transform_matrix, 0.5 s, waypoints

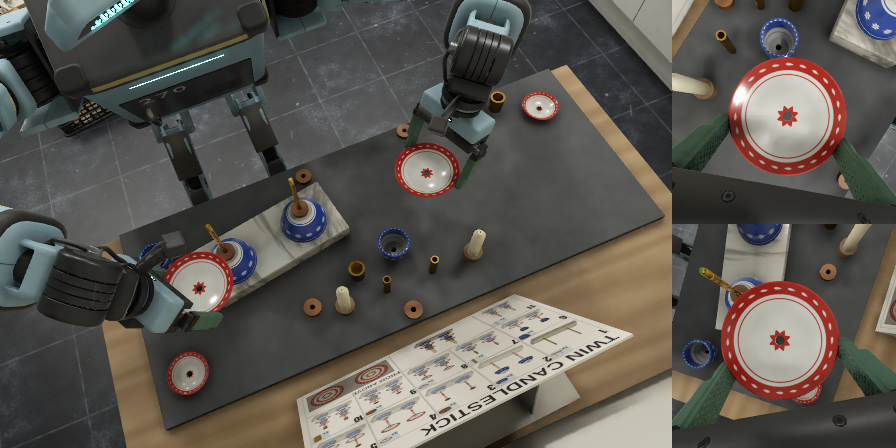R 562 -100 197, -15 28 -95, 86 50 1, 103. L 475 353 144, 12 -30 -95, -94 -35 -1, 105. Base. Camera 886 70 916, -43 9 -90, 37 92 -8
right matrix: -0.482 0.863 -0.149 0.562 0.816 0.504 0.282 -0.100 0.319 0.014 -0.948 0.197; gripper: 0.103
left matrix: 0.329 -0.937 0.117 0.475 -0.888 -0.349 -0.298 0.353 0.320 -0.006 -0.947 0.144; gripper: 0.105
base: 0.000 0.000 0.000

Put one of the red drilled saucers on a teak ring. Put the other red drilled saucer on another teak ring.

right matrix: -0.482 0.863 -0.155 0.533 0.815 0.506 0.282 -0.092 0.322 0.009 -0.947 0.224; gripper: 0.093
left matrix: 0.328 -0.938 0.112 0.407 -0.888 -0.347 -0.303 0.186 0.323 0.000 -0.946 0.224; gripper: 0.095
